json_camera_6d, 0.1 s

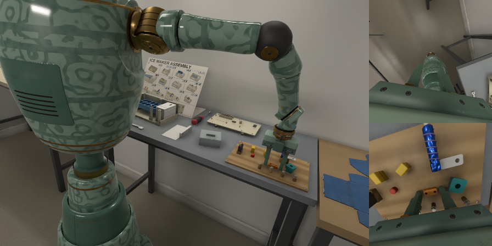R 335 155 802, -8 91 41, 85 28 -44, 44. L -652 -195 1045, -7 91 42, 92 -10 37, 38. Base. Camera 1332, 7 -91 -42
{"right": {"position": [0.335, 0.155, 0.802], "rotation": [0.516, -0.319, 0.795, 0.853, 0.276, -0.443], "gripper": 0.044}, "left": {"position": [-0.652, -0.195, 1.045], "rotation": [-0.375, -0.412, 0.830, 0.924, -0.096, 0.369], "gripper": 0.038}, "base": [0.000, 0.000, 0.000]}

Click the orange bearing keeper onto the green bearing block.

{"right": {"position": [0.336, 0.155, 0.802], "rotation": [0.515, -0.319, 0.795, 0.853, 0.275, -0.443], "gripper": 0.004}, "left": {"position": [-0.652, -0.195, 1.046], "rotation": [-0.375, -0.412, 0.830, 0.924, -0.096, 0.370], "gripper": 0.038}, "base": [0.000, 0.000, 0.000]}
